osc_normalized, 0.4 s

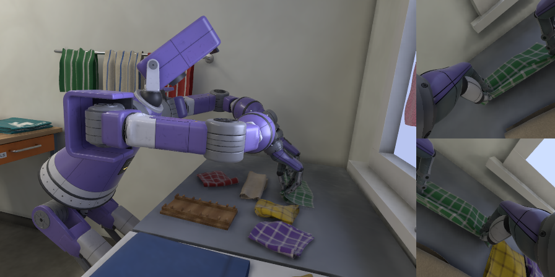R 586 83 823, 0 0 -100, 100 -5 0, 0, tips 14 37 125, 21 49 125, 6 49 125, -13 47 122. L 593 267 823, 0 0 -100, -100 5 0, 0, tips 16 -39 125, 23 -52 126, 5 -49 125, -13 -47 122. Base. Camera 503 -798 1157, -22 95 -21, 97 23 6

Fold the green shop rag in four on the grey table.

[-0.151, 0.005, -0.089, 0.000, 0.000, 0.000, 1.00, 0.000, 0.000, 0.000, 0.000, 0.000, 0.000, 0.000, 0.000, 0.000, 0.000, 0.000, 0.000, -0.151, 0.010, -0.094, 0.000, 0.000, 0.000, 1.00, 0.000, 0.000, 0.000, 0.000, 0.000, 0.000, 0.000, 0.000, 0.000, 0.000, 0.000, 0.000, 0.000, 0.000, 0.000]
